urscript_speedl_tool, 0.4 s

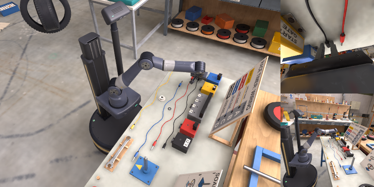R 394 1042 1072, 23 86 45, -89 0 46, 21. Base. Camera 1059, -3 74 67, 100 4 0

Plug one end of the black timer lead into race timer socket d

speedl(in_tool([0.008, 0.001, 0.013, 0.00, 0.00, 0.00]), a=5)
rq_move(207)
set_base([0.000, 0.000, 0.000])
